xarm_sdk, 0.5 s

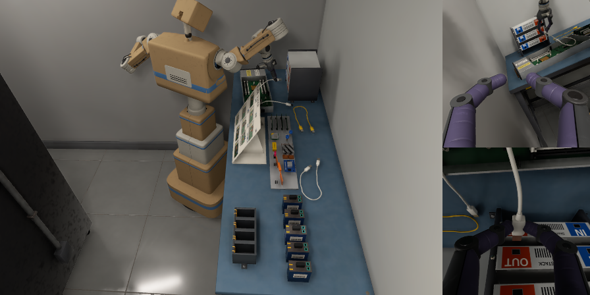R 341 -405 141, 23 -29 -93, 86 50 5, 10, tips 0 -11 145, 0 16 147. L 263 265 246, 39 -92 -7, -87 -35 -34, 24, tips 0 21 146, 0 -20 146. Base. Camera -1289 -1148 1248, 58 43 -69, 56 -83 -6
right.set_servo_cartesian([341.4, -404.9, 141.0, 176.9, 21.4, 119.1])
right.set_gripper_position(65)
right.move_thumb(0.0, -10.6, 145.4)
right.move_index(0.0, 15.6, 146.6)
left.set_servo_cartesian([263.4, 265.5, 245.7, -101.6, -69.6, -146.1])
left.set_gripper_position(165)
left.move_thumb(0.0, 20.8, 145.5)
left.move_index(0.0, -20.3, 146.4)
base.move(0.0, 0.0, 0.0)

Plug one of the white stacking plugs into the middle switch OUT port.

right.set_servo_cartesian([347.7, -414.5, 141.6, 176.8, 21.9, 119.2])
right.set_gripper_position(0)
right.move_thumb(0.0, -1.5, 141.3)
right.move_index(0.0, -2.4, 138.6)
left.set_servo_cartesian([263.4, 265.8, 245.8, -101.5, -69.5, -146.2])
left.set_gripper_position(168)
left.move_thumb(0.0, 20.9, 145.3)
left.move_index(0.0, -20.6, 146.2)
